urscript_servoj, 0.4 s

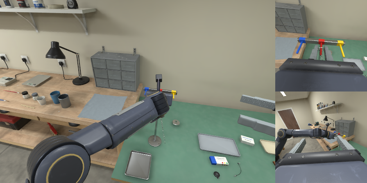R joints 30 -34 -46 100 55 104 89, 162 -412 567, 89 45 -7, 44 -89 -11, 110. L joints -52 65 20 53 101 -37 61, 499 -401 401, 68 -57 -45, -64 -77 -1, 22. Torso joints 569. Camera 49 -44 802, 73 -39 -56, -47 -89 0
servoj([0.5241, -0.6020, -0.8041, 1.7495, 0.9630, 1.8078, 1.5606]) # right
rq_move(0) # right
servoj([-0.9094, 1.1346, 0.3530, 0.9246, 1.7637, -0.6414, 1.0628]) # left
rq_move(204) # left
set_torso([0.569])

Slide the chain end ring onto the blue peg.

servoj([-0.9087, 1.1349, 0.3538, 0.9235, 1.7645, -0.6417, 1.0612]) # left
rq_move(216) # left
